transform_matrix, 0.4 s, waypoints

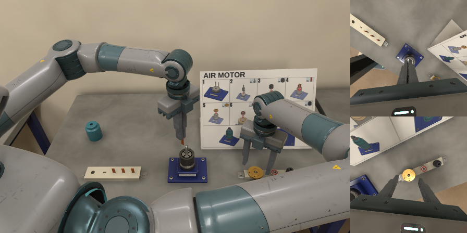R 543 -439 910, 0 0 -100, -27 -96 0, 70. L 509 -185 1021, -1 1 -100, 88 -48 -1, 2. Base. Camera -98 -412 1654, 71 28 -65, 32 -94 -6
right matrix: 0.962 -0.272 -0.003 0.543 -0.272 -0.962 0.001 -0.439 -0.003 0.000 -1.000 0.910; gripper: 0.070
left matrix: 0.476 0.879 -0.005 0.509 0.879 -0.476 0.006 -0.185 0.003 -0.007 -1.000 1.021; gripper: 0.002
base: 0.000 0.000 0.000

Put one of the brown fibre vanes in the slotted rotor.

right matrix: 0.962 -0.272 -0.003 0.543 -0.272 -0.962 0.001 -0.438 -0.003 0.000 -1.000 0.910
left matrix: 0.476 0.880 0.001 0.510 0.880 -0.476 0.000 -0.188 0.000 0.001 -1.000 0.993; gripper: 0.000
